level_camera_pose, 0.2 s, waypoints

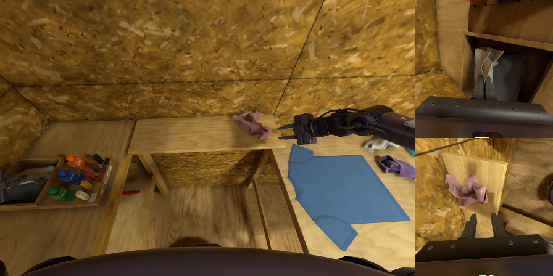R 314 524 439, -51 74 43, 9 55 -83, 30. L -687 567 253, -8 78 62, 11 62 -77, 3. Base. Head 0 52. Camera 1636, 0 79 62, 100 0 0
R578631360449574543509555417030 L328642313492578562511562423003 B500500500 E500500

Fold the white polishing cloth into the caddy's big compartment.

L328643313492578562511563423000
